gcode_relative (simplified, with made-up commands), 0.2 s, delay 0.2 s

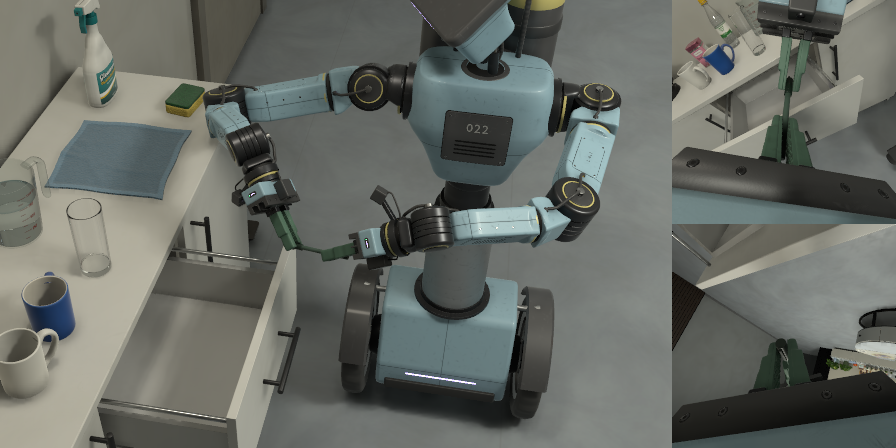R 463 -321 893, 60 54 -59, -80 37 -47, 11. L 493 -242 903, -5 -87 -49, -75 36 -55, 7. Camera 1694 -43 2023, -75 -12 -65, -17 98 2

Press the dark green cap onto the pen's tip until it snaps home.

T1 G91 G1 X2.3 Y6.9 Z1.2 A0.0 B0.0 C0.0 S0.2
T2 G91 G1 X0.0 Y0.0 Z0.0 A0.0 B0.0 C0.0 S0.1
